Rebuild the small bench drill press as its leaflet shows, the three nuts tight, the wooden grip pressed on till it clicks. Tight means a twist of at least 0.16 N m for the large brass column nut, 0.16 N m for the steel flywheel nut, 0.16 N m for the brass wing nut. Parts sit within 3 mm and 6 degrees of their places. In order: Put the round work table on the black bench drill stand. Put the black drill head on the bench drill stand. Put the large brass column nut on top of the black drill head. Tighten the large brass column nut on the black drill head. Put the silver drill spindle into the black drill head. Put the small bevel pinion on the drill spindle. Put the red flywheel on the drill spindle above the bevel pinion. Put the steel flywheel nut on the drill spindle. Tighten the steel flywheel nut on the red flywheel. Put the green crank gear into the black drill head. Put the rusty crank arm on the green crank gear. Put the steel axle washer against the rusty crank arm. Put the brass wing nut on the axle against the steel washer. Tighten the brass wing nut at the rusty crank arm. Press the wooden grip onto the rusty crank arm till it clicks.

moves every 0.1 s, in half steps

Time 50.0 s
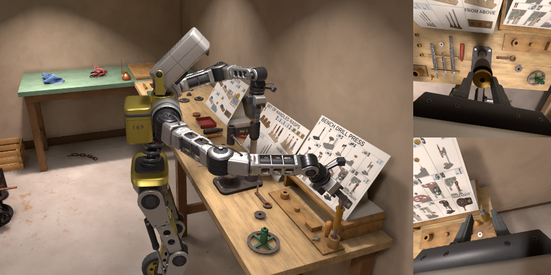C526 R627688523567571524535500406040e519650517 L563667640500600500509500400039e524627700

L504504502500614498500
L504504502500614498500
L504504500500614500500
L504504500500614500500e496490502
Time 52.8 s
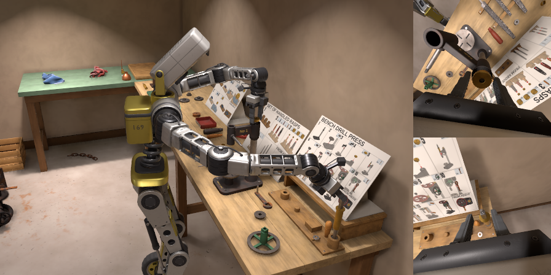C526 R627689523566571524535500406040e519650517 L564667640500600500565500576051e525629699

L500500500500408500500
L500500500500388500500
L500500500500384500500
L500498500500384500500e494482502
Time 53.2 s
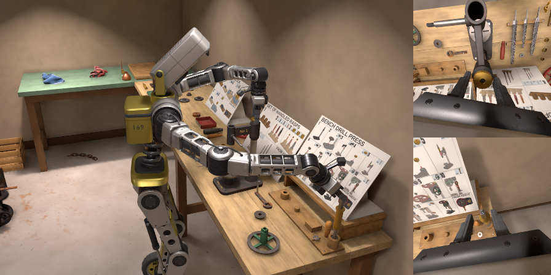C526 R627689523567571524535500406040e519650517 L564667640500600500487500599051e524628699

L500498500500384500500
L500500500498384500500
L500500500498386500500
L498500500500386500500
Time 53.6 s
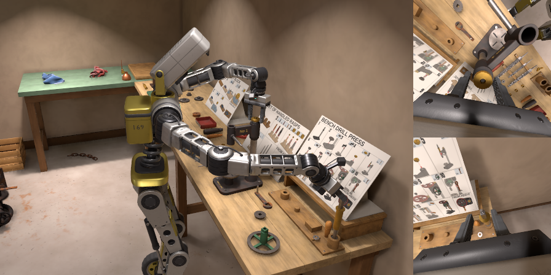C526 R627689523567571524535500406040e519650517 L564667640500600499416501554051e523625700

L500500500500384500500
L500500500500384500500
L500500502500384500500
L500500500500384500500e494482498
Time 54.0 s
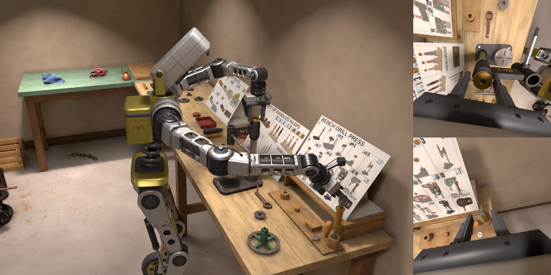C526 R627689523567571524535500406040e519650517 L564667640501600500405500469051e523622700

L500500500498384500500
L500500500500384500500
L500500500500384502500
L500500500500386500500
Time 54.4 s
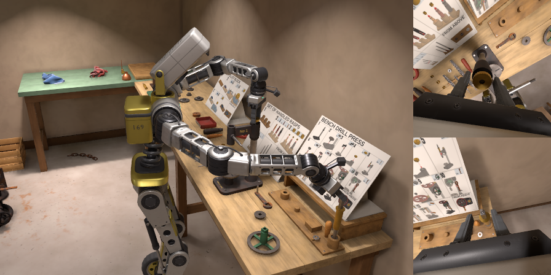C526 R627689523567571524535500406040e519650517 L564667640500600500463500407051e521619699

L500500500500386500500
L500498500500384500500e490476496
L498500500500384500500
L498500500500384500500
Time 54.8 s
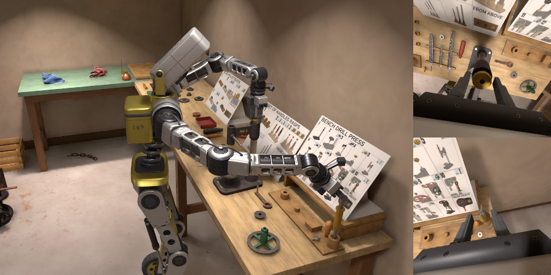C526 R627689523567571524535500406040e519650517 L563667640500600500548500412051e520614698

L500500500498384500500
L500500500500384500500
L500500500500392502500
L500500500500434500500
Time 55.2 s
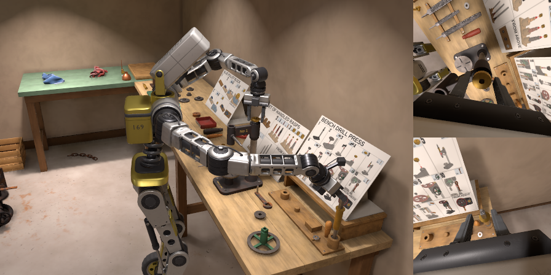C526 R627689523567571524535500406040e519650517 L563667640500600500596500474051e518610697

L500500500500478500500
hold
L500500500
L500500500500500500460
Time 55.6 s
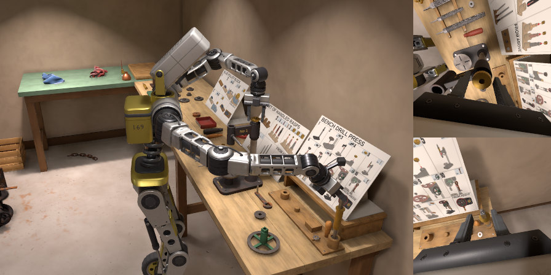C526 R627689523566571524535500406040e519650517 L563667640500600500597500477051e518610697

L500500500500500500460
L502500500500500500461
hold
L502500500500508500500
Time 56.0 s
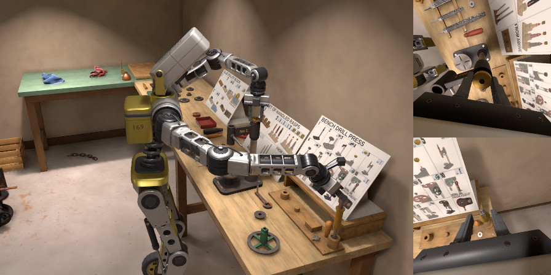C526 R627688523567571524535500406040e519650517 L563667640500600500597500477039e518610697

L500500500500548500500
L500500500500592498500
L500500500500612500500
L502500500500614500500e504514506
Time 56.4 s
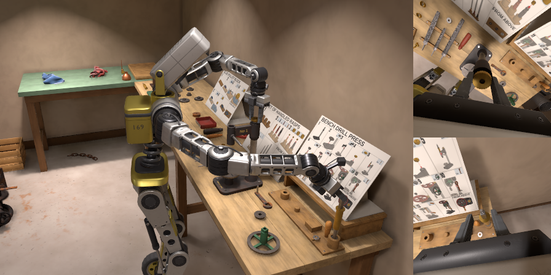C526 R627689523567571524535500406040e519650517 L563667640500600500561500421039e519613698

L502500500500614498500
L500500500500614500500
L500500500500614500500
L500500500500614500500
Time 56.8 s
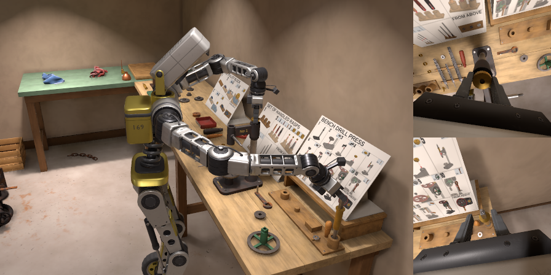C526 R627689523566571524535500406040e519650517 L563667640500600500480500402039e521617699

L500500500500614500500
L500500500500614500500
L500500500500616500500
L500500500500616500500
